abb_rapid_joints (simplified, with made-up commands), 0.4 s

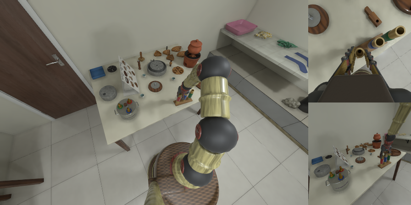R joints 14 24 40 87 1 9 -2, 661 -153 943, 34 -8 -94, -23 -97 0, 30. Torso joints 348. Camera 48 182 1826, 53 -6 -85, -11 -99 0
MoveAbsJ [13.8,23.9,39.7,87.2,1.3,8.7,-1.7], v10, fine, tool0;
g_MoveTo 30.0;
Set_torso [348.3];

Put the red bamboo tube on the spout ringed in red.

MoveAbsJ [13.4,18.7,37.7,89.7,1.3,13.3,-1.8], v150, fine, tool0;
g_MoveTo 0.0;
